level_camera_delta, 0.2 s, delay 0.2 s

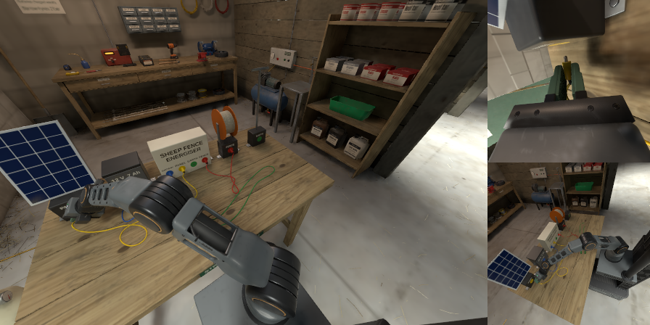R -611 547 318, -77 64 0, 59 71 39, 12. Base. Camera 601, 0 66 75, 100 0 0

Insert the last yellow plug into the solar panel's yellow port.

R480501511500500500488 B500500500
